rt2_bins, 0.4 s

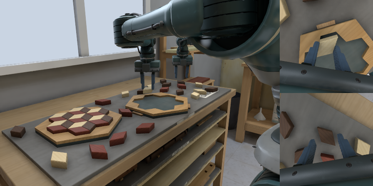R 649 -344 67, 13 -11 -99, -63 -78 1, 51. L 552 -7 77, 0 -1 -100, -75 -66 1, 35. Base. Camera -160 575 314, 77 -58 -28, -61 -80 -2

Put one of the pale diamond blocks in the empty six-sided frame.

0 128 129 110 130 127 131 136 128 128 114 128 128 128 255 128 128 128
